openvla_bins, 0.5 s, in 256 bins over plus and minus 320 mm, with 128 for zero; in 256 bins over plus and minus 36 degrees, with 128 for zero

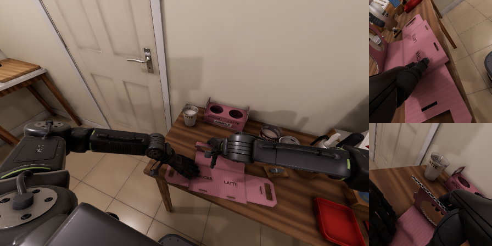R 101 126 557, -18 72 67, -4 -69 72, 81, tips 13 -10 103, 17 92 103, 3 90 105, -11 90 102, -23 87 86. L -28 220 615, -13 69 71, -99 -10 -7, 24, tips 47 -87 62, 22 -120 81, 3 -128 87, -15 -122 82, -34 -104 71. Base. Head 22 45. Camera 597, 0 -70 -71

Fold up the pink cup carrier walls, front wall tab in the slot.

124 152 119 177 122 118 235 128 128 128 128 127 128 128 128 128 128 128 128 128 128 128 128 128 128 128 128 128 30 128 128 128 128 128 128 128 127 127 128 128 128 128 128 128 128 128 128 128 128
